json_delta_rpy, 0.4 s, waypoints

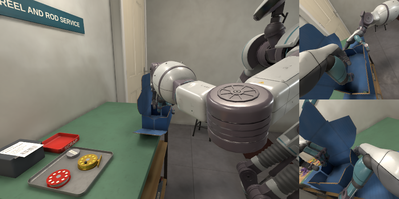R 673 -92 860, 3 92 -39, 100 -3 0, 119, tips 21 -26 144, 30 144 145, 6 142 147. L 667 32 930, 3 0 -100, -37 93 -1, 33, tips 22 -32 152, 30 -85 154, 6 -88 153. Base. Camera 518 856 1211, 23 -94 -27, -97 -23 -1

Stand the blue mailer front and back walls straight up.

{"right": {"position": {"x": 0.5, "y": 0.3, "z": -1.5}, "rotation": {"roll": -0.1, "pitch": 0.1, "yaw": 0.0}, "thumb": {"thumb_x": 0.2, "thumb_y": 8.7, "thumb_z": 4.2}, "index": {"index_x": -0.6, "index_y": -8.5, "index_z": 3.4}, "middle": {"middle_x": 0.0, "middle_y": -3.0, "middle_z": 1.0}}, "left": {"position": {"x": 0.0, "y": 1.2, "z": 1.8}, "rotation": {"roll": 0.0, "pitch": -0.2, "yaw": -0.2}, "grip": 0.31, "thumb": {"thumb_x": -0.6, "thumb_y": 4.0, "thumb_z": 1.2}, "index": {"index_x": 1.0, "index_y": -2.3, "index_z": 1.0}, "middle": {"middle_x": 0.0, "middle_y": 0.9, "middle_z": 0.9}}}
